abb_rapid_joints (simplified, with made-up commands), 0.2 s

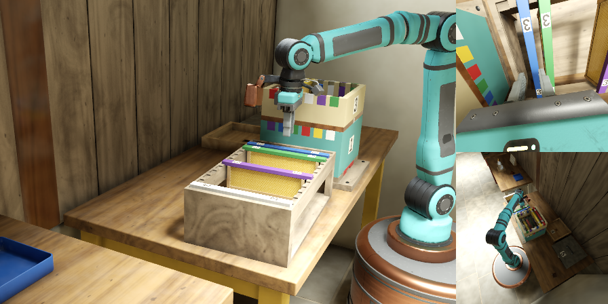R joints -28 2 99 0 79 45, 605 295 206, 0 0 -100, 29 96 0, 27. Camera 673 1708 609, 7 -94 -32, -100 -9 3
MoveAbsJ [-28.4,2.3,98.6,0.0,79.1,45.0], v10, fine, tool0;
g_MoveTo 27.2;

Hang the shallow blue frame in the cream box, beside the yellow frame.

MoveAbsJ [-29.1,2.9,99.3,0.0,77.7,47.7], v80, fine, tool0;
